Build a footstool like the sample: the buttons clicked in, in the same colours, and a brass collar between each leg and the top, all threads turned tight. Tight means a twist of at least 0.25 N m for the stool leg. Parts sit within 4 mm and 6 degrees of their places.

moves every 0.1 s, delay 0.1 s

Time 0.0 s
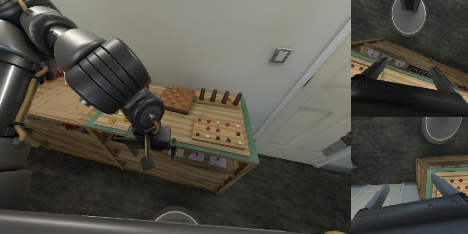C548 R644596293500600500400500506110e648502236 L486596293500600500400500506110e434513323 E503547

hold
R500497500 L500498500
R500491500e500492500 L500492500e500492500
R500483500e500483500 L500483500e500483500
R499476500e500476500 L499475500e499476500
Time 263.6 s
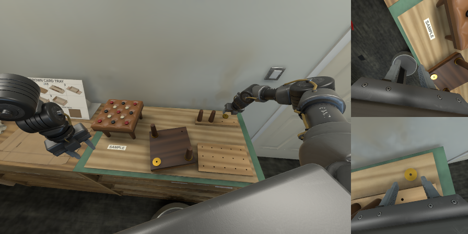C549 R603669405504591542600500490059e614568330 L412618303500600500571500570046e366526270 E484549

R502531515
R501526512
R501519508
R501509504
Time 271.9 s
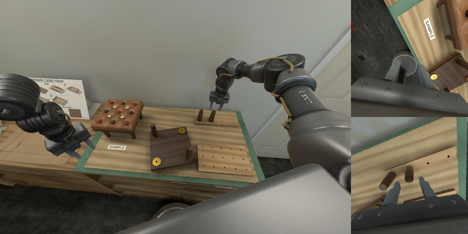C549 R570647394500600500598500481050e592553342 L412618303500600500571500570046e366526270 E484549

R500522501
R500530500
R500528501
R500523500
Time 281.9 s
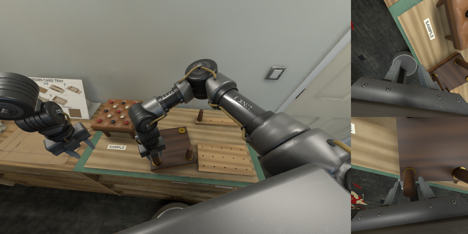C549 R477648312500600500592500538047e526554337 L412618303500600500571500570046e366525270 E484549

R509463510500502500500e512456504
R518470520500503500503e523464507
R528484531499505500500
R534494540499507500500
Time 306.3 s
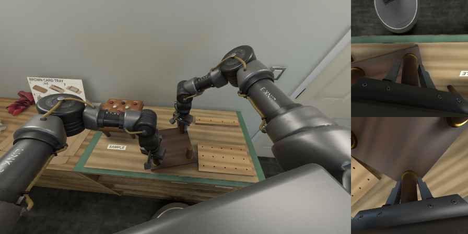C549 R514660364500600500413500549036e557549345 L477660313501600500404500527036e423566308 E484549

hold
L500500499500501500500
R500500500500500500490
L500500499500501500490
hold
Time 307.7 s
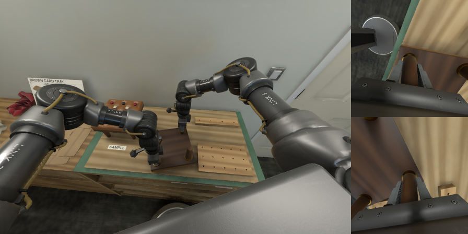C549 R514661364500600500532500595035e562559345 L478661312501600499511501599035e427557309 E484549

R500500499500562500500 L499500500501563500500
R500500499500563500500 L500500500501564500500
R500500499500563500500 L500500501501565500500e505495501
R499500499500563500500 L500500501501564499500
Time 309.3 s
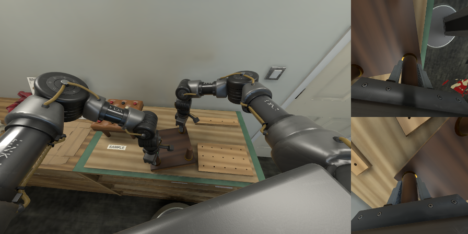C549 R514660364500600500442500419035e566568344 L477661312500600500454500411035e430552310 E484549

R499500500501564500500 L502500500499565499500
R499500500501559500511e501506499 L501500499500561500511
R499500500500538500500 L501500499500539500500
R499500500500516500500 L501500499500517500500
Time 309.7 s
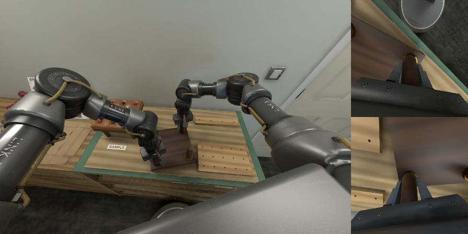C549 R514660364500600500402500481047e566570344 L477661312500600500405500469046e433548310 E484549

hold
hold
hold
hold
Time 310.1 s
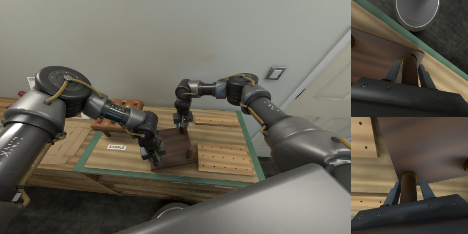C549 R514660364500600500401500484046e566570344 L477661312500600500404500472046e433548310 E484549

L500500500
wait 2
R500500500500476500500 L500500500500475500500
R500500500500452500500 L500500500500451500500
R500500500500439500500e498486502 L500500500500437500500
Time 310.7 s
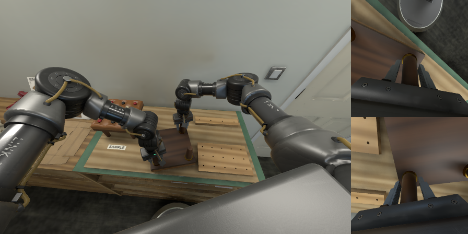C549 R514660364500600500411500455046e566569344 L477661312500600500417500444046e431550310 E484549

R499500500500438500500 L499500500500436500500
R500500500500438500500 L500500500500436500500
R500499499500437500500e495485502 L500500499500436500500
R500499500500437500500 L500500499500436500500
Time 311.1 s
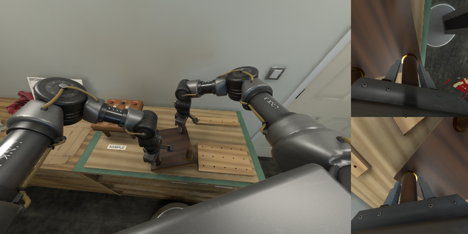C549 R514661364500600500476500403046e564563345 L477661312500600500491500400046e427557309 E484549

R500499500500438500500 L500500500500436500500
R500500500499438500500 L500500500500436500500
R500500500500438500500e493485501 L500500500500437500500
R500500500500437500500 L500500500500436500500
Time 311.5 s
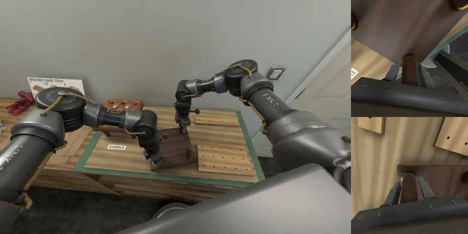C549 R514661364500600500558500419046e562558345 L477661312500600500571500430046e424563308 E484549

R500500499500438500500 L500500500500436500500
R500499499500438500500 L501500500500436500500e499504499
R500499500500438500500e497494500 L500500499500436500500e501500500
R500499500500437500500e500500500 L500499500499435500500e500500500
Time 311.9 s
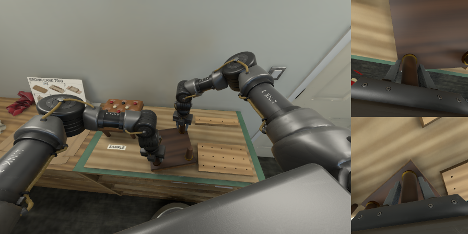C549 R514661364500600500600500491046e559553346 L477661312500600500600500510046e423566308 E484549

R501501500500437500500e503502500 L501500499499436500500e500500500
R500500500500437500500e500499500 L501500500500436500500e501500500
R500500500500437500500e500500500 L500500500500436500500e502496501
R499500500500437500500e499500500 L500500499499435500500
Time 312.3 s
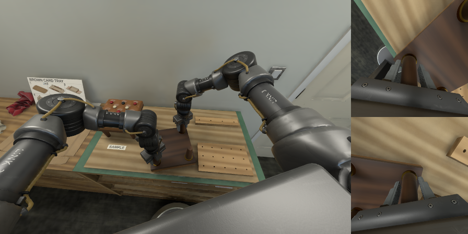C549 R514661364500600500572500569046e559553345 L477661312501600500556500583046e423566308 E484549

R500500500500437500500e499499499 L499500500499435500500e502497501
R500500500500438500500e501501500 L500500500500436500500e500500500
R500500499500438500500e502502500 L500500501500437501500
R500500499500437500500e500500500 L500500499499436500500e500500500
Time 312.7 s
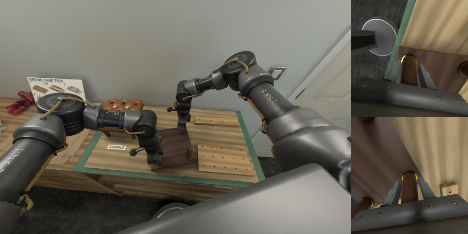C549 R514661364500600500494500600046e559553346 L477661312500600500471500596046e423566308 E484549

R500500500500437500500e500501501 L500500499499435500500
R500499500500437500500 L500499500500436500500
R500500500500442500482 L500500500500440500482e499506499
R500499500500461500500 L499500500500460500500
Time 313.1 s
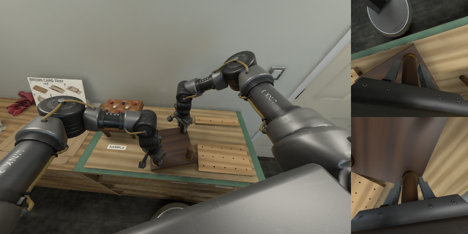C549 R514661364500600500416500555044e558552346 L477661312500600500405500532038e422568307 E484549

hold
R500500500500497500500 L500500499500497500500
hold
hold
L500500499500500500490
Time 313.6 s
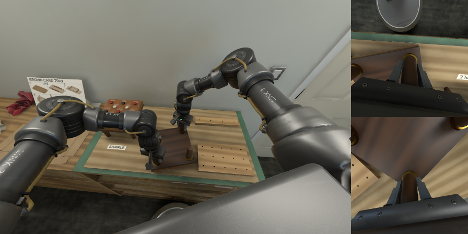C549 R514661364500600500413500549036e558551345 L477661312501600500403500525035e422568307 E484549

R500500500500500500490
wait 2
R500500500500524500500 L500500499500524500500
R500500500500548500500 L500500499500548500500e506487503
R500500500500561500500 L500500499500562500500
R500500500500562500500 L500500499500562500500
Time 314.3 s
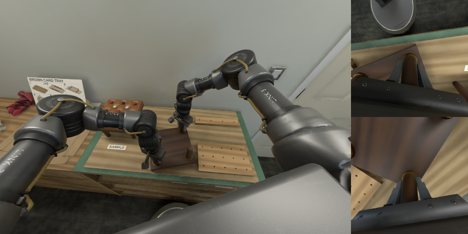C549 R514661364500600500440500580036e560554346 L478661312501600500421501561035e423564308 E484549

R500500500500563500500 L500500500500563500500
R500500500500563500500 L499500500500563500500e509484503
R500500499500562500500 L499500500500562500500
R500500499500563500500 L499500500501562500500
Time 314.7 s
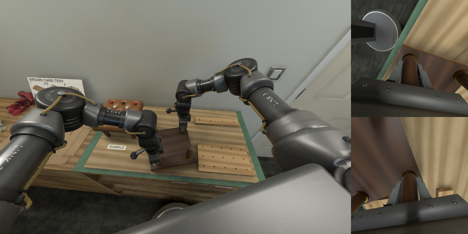C549 R514661364500600500522500598036e563560345 L478661312501600499496501600035e426558309 E484549

R500500499500563500500 L500500500501562500500
R499500499500563500500 L500500500501563500500e511486502
R499500499500562500500 L500500501501562500500
R499500499500563500500 L500500501501563500500e506494501
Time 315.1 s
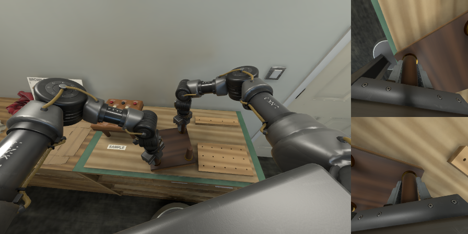C549 R514661364500600500588500547036e565566345 L477661312500600499573501569035e429553310 E484549

R499500499500563500500e501506499 L500500501501562499500
R499500499500563500500e500500500 L500500501501562499500e498501500
R499500499500562500500e500498500 L500500501501563499500
R498500499500563500500e501501499 L501500501501563499500e496504500
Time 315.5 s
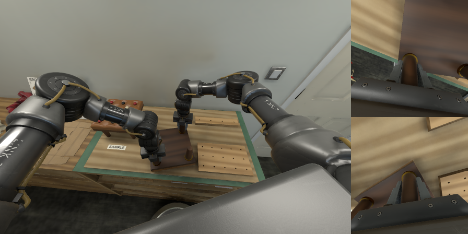C549 R514661364500600500593500463036e566568344 L477661312500600499600500490035e430552310 E484549

R498500499500563500500e498500500 L501500501501563499500
R498500499500563501500e501500500 L501500501500562499500e495505500
R498500499500562501500e499498501 L501500501500562499500
R498500500500563501500e501499500 L502500501500563499500e497502501
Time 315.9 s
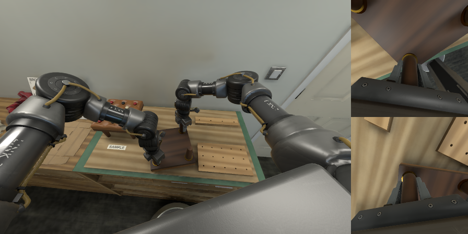C549 R515661364501600500532500405036e566568344 L477661312499600500557500418035e430553310 E484549

R498500500500562500500e498501500 L502500501500563499500
R498500500501563500500e501502499 L502500500500562499500e497503500
R498500500501563501500e501501500 L502500500500563499500e497502501
R498500500501563501500e501500500 L502500500499562499500e496504500
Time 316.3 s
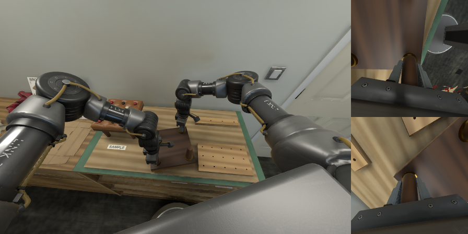C549 R514661364501600500448500414036e566568344 L477661312499600500475500403035e430553310 E484549

R498500500501563500500e499499500 L501500500499563499500e499501500
R498500500500558500511 L501500500500558499511
R499500500500538500500 L501500499500539499500
R499500500501517500500
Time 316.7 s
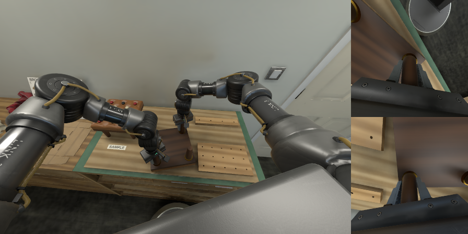C549 R514661364500600499402500479036e566570344 L477661312500600500412500453035e430551310 E484549

L500500500500503500500
R499500500
L500500500
hold
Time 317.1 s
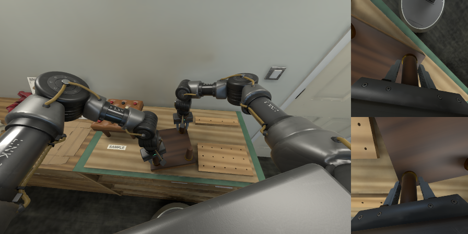C549 R514661364500600500401501486047e566570344 L477661312500600500409500459046e431551310 E484549

hold
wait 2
R500500500500476500500 L500500500500476500500
R500500500499452500500e497487502 L500500500500452500500
R500500500499438500500 L500500500500438500500
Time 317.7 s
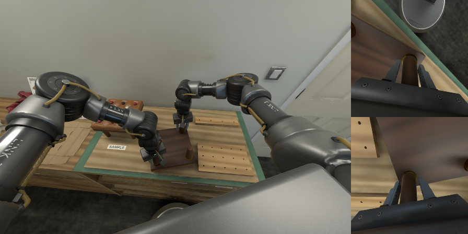C549 R514661364500600500406500467047e565568344 L477661312500600500419500441046e429554310 E484549

R500499500500437500500 L499501499499437500500
R500500499500437500500 L500501500499437500500
R500500499500437500500e496485501 L500500500500437500500
R500500500500438500500 L501500500500438500500
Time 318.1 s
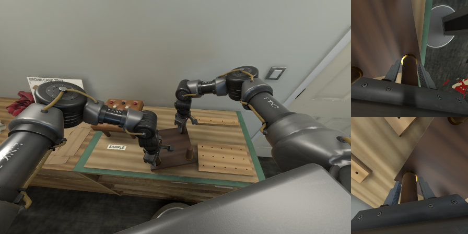C549 R514661364500600500464500407047e564562345 L478661312501600499492499400046e426560309 E484549

R500500500500437500500 L500500499500437500500
R500500500500437500500e493486501 L500501499500438500500
R500500500500438500500 L499500500500438501500
R500500500500437500500 L500500500500438501500e497510498
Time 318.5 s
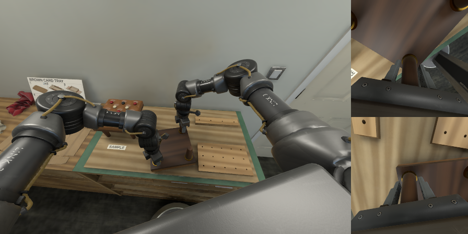C549 R514661364500600500548500412047e561557346 L477661312501600500570499429046e423566308 E484549

R500500499500437500500 L500500500500437500500e501501500
R500500500500438500500e495493500 L500501500500438500500
R500500500500438500500e500500500 L500500500500437500500e500499500
R500501499500437500500e502504500 L500501499499437500500e500501500
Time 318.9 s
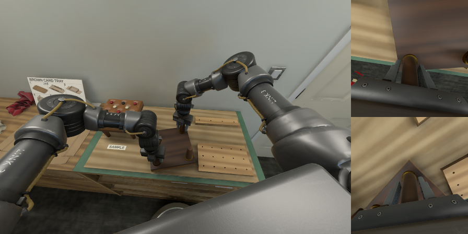C549 R514662364500600500598500480047e559554346 L477662312500600500600500508046e422568307 E484549

R500500500500437500500 L500500500499438500500e502498501
R500500500500437500500e500500500 L500500500500437500500e502497501
R499500500500437500500e501503500 L500500500500437500500
R500501499500437500500e502503500 L500500499500437500500e500500500
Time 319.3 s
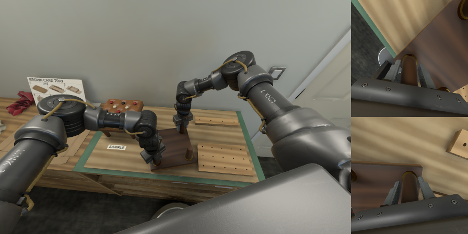C549 R514661364500600500579500562047e559554345 L477662312500600500559500581046e423567308 E484549

R500500500500437500500e500500500 L500501499499438500500e501500500
R500500500500437500500e501501500 L500500501500438500500e500499500
R500500500500437500500 L500501500499437500500e501501500
R500500500500437500500e499500501 L500500500500436500500
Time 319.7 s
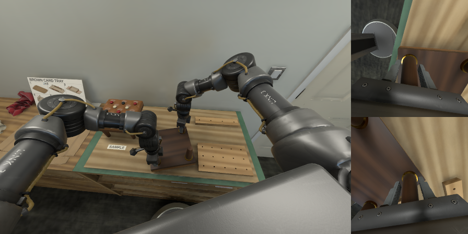C549 R514662364500600500504500600047e559554346 L477662312501600500477500597046e423567308 E484549

R500499500500437500500e501502501 L500500500500436500500e500500500
R501501499499437500500e501502500 L500500499500437500500e500501500
R500500500500441500500 L500500500499442500500
R500503500500461500500 L500503500499462500500
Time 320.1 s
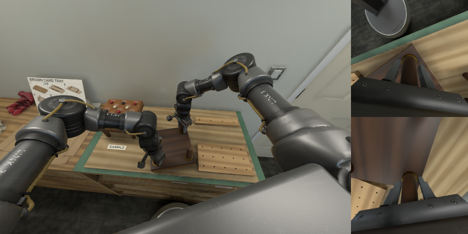C549 R514662364500600500427500568047e558553346 L477662312500600500411500546046e422568307 E484549

R499506500500483500482 L499506500500483500482
R500505500 L500505500
L500505499
R500505500
